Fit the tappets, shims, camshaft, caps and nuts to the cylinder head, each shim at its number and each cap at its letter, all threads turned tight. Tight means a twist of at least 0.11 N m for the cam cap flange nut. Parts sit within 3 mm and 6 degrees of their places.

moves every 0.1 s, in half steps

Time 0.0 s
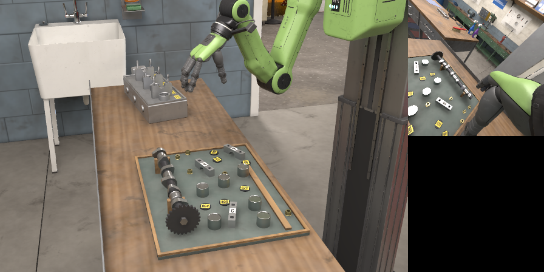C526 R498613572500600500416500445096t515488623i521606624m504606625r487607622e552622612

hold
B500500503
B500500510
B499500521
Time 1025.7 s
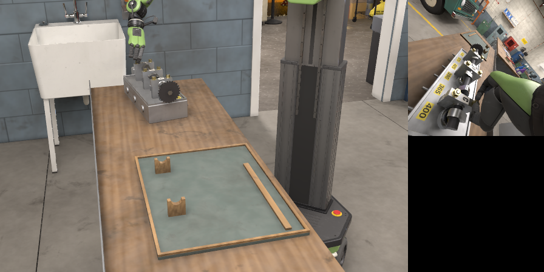C526 R430639714482598496520500402002t518534606i518558609m507544569r490541561e477541761

hold
R499500502501502498500m500500497r500501497
R497500503501512493500
R496500502502522489500m500500497r500501498
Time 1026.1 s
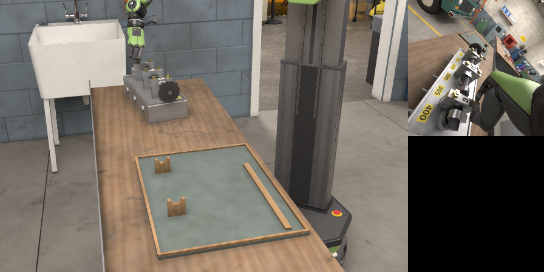C526 R430639714485599497515500401002t517534606i518558609m507544565r490542557e477541761

R495500503502528486500
R495500503500530487500
R495502503499524489500m500501499r500501499
R493502505501516493500
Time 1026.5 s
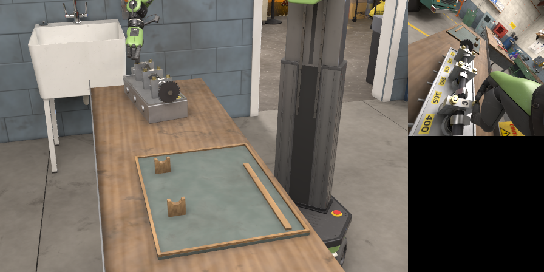C526 R430639714493600500498499400003t515534607i518558609m507544563r490542556e477541761

R493502505500512494500
R493502505501512496500
R493502505501512496500
R492502506500512494500
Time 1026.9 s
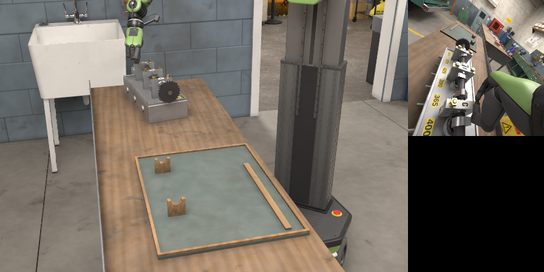C526 R430639714497600500492500400003t515534607i518558609m507545563r490543556e477541760

R492502506498512496500
R490502505500512497500
R492502506500512497500
R490502505500512494500t506518489
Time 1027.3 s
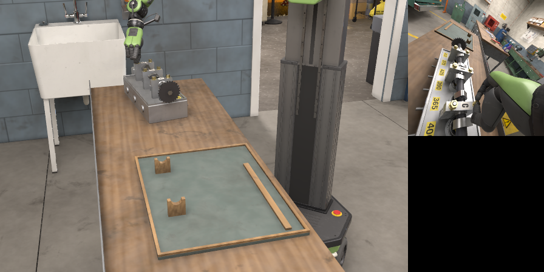C526 R430639714500600500485500401003t514534607i518558609m507545563r490543556e477541761

R489502506500512494500
R491502508500512494500
R491502508498512496500
R491504508498512496500
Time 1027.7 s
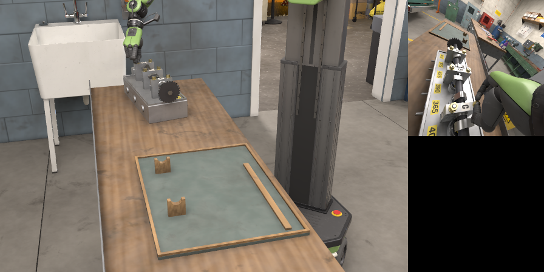C526 R430639714504600498478499402003t514534607i518558609m507545563r490543556e477542761

R491504508500512497500
R491504508501512496500
R491504508501512496500
R491504508500510497500t508518489
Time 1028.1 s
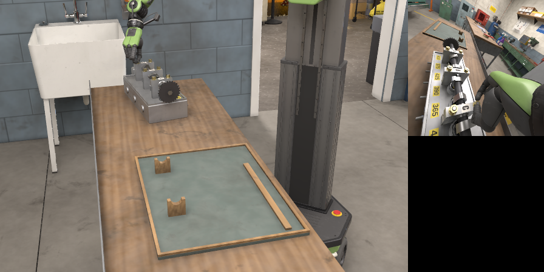C526 R430639714507600498473500404003t514534607i518558609m507545563r490543556e477542761

hold
hold
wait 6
R491504508498502499500
R493504508t506514492i503486491
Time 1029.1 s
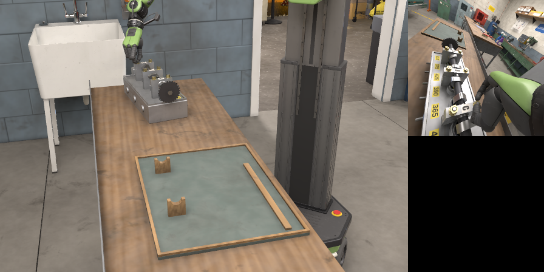C526 R430639714508600497471500404003t515534607i518558609m507545563r490543556e477542762

Rt502505498i501495498
Rt500499500i500501500
Rt500497500i500502500
R495502506t499496501i499503500
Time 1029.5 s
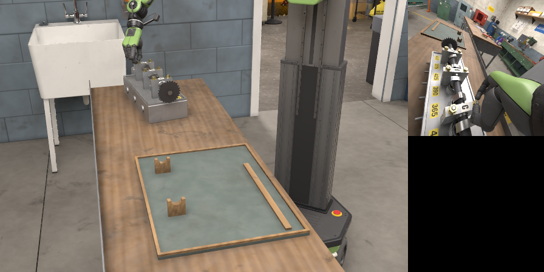C526 R430639714508600497471499404004t516533606i518559609m507545563r490543556e477542762

Rt499495500i499504499
Rt500497500i499506499m500499505r500498504
Rt502499499i500505498m500500506r500497506
Rt502500500i500502499m500500506r500497507
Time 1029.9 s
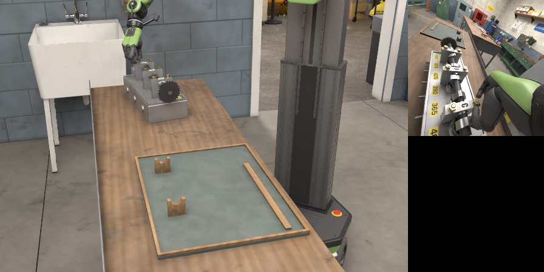C526 R430640715508600497470499405012t515529607i517566608m507544567r490541559e477542762

Rm500500506r500499506
Rt501500500i500499500m500499505r500500504
hold
hold
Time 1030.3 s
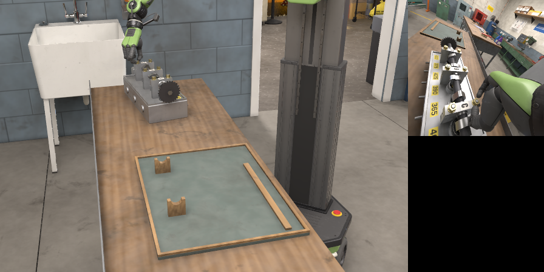C526 R429640715508600497470499405011t517529606i518566607m507543573r490540565e477542762

Rr500500501
hold
R500496500
R500482500e498482499
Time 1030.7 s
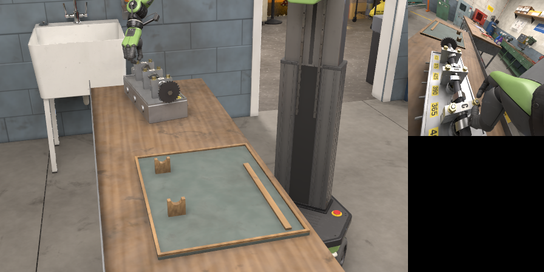C526 R430639715508600497470499405011t517529606i518566607m507543574r490540566e477542762

R500466500e498466499
R503460500e498460499
R503466500e500466500
R503482500e500480500
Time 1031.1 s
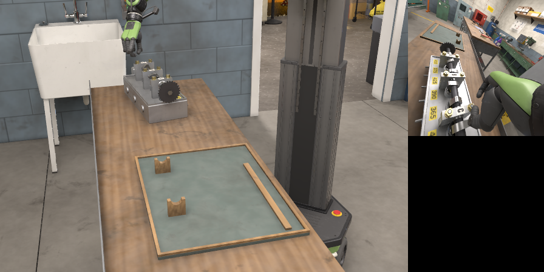C526 R430632715508600497470500405011t517529606i518566607m507543574r490540566e477535762

hold
hold
hold
hold
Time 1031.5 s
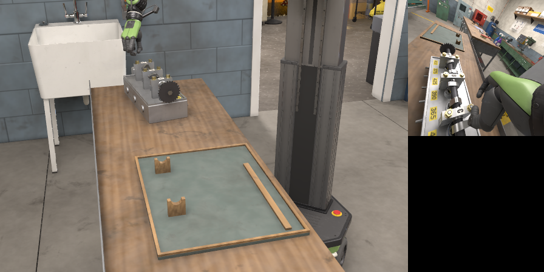C526 R430632715508600497470500405011t517529606i518566607m507543574r490540566e477534762

hold
R504500495502496501500
R516502482500486506500
R531506464501470511500
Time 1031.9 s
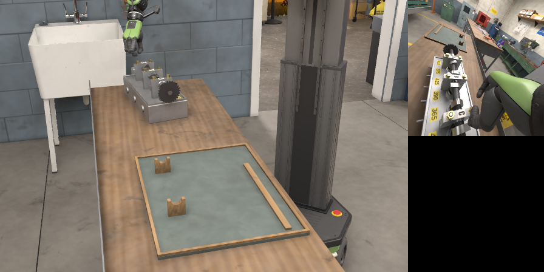C526 R432632712506600498477499403011t517529606i518566607m507543574r490540566e477533761

R551506447503456518500
R565506437502444523500
R575504435499440526500
R574504442498444524500
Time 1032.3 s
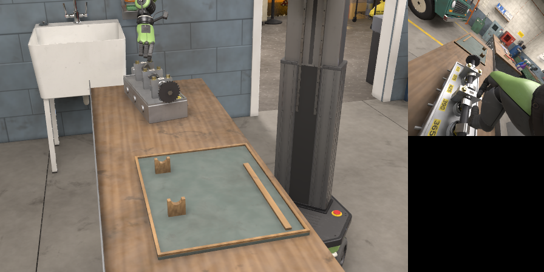C526 R445633699489599498517499401011t517529606i518566607m507543574r490540566e475530757

R563500454497452519500
R546500471497466513500
R523500486498482506500
hold
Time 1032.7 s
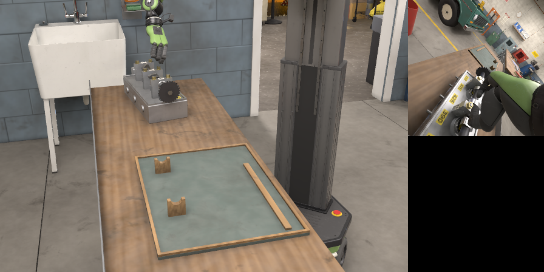C526 R452633694482598493537500407011t517529606i518566607m507543574r490540566e475529755

hold
hold
R500504500
R501516498e500516500
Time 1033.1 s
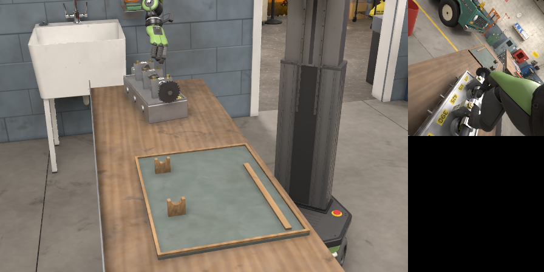C526 R452634694482598493537500407011t517529606i518566607m507543574r490540566e475529755

R501528498e500528500
R500532500e500530500
R500522500e500520500
hold
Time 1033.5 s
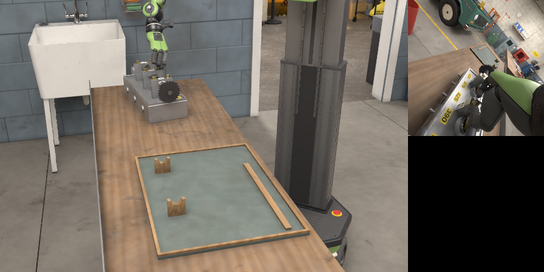C526 R452639694483598493537500407011t517529606i518566607m507543574r490540566e475535755

hold
hold
hold
R500500500
hold
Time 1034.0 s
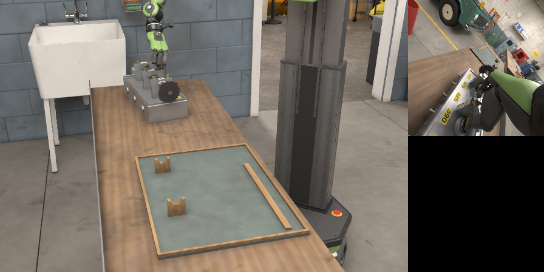C526 R453639694482598493537500407011t517529606i518566607m507543574r490540566e475535755

R499500502
Rt500505500i500495500
hold
Rt500504500
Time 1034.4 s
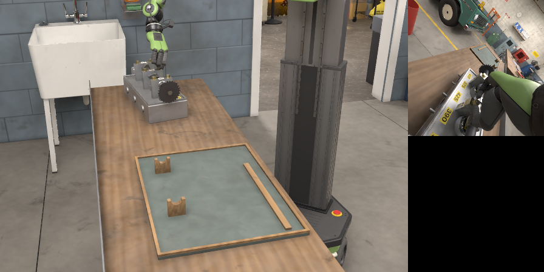C526 R452639694483598493537500407006t517532606i518562608m507543574r490540566e475535755

Rt500502500i500495500
hold
R500498500t500501500i500495500
Rt500502500i500501500
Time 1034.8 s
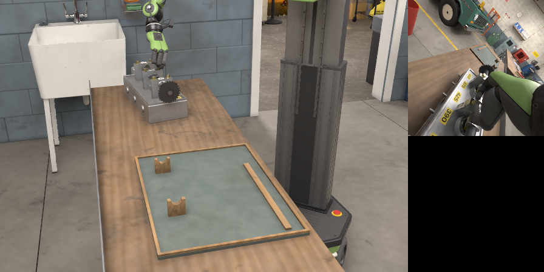C526 R452639694483598493537500407002t517534607i518559609m507543574r490540566e475535755

Rt501501498i501497498
R499500502t501508495i502490494m500500498r500501498
Rt502514491i503484490m500500497r500500497
Rt502515492i504482489m500500497
Rt502516491m500500497r500500497
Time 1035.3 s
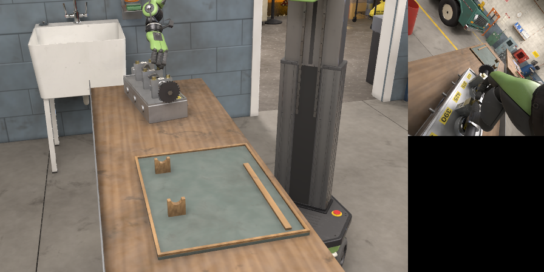C526 R452639694483598493537500407001t518535605i519559608m507543571r490540563e475534755

Ri503482488m500500497r500500497
Rm500500497
Ri504481488m500500497r500500497
R499500502501506498500
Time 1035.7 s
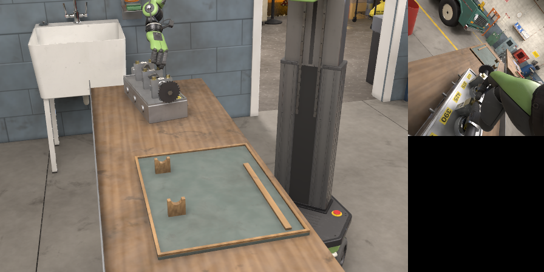C526 R452639694483598493537500407001t518535606i519559608m507543567r490540560e475534755

R497500500504518493500m500500497r500501497
R497502500503526487500
R494502500503530484500
R493502502503530484500m500501498r500501498
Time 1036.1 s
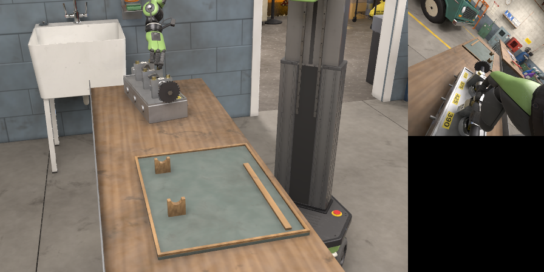C526 R452639694490599497522500402001t518535606i519559609m507543565r490541557e475534754

R493502502503530484500
R493502502502526489500
R493502502501518493500
R495502503500512494500
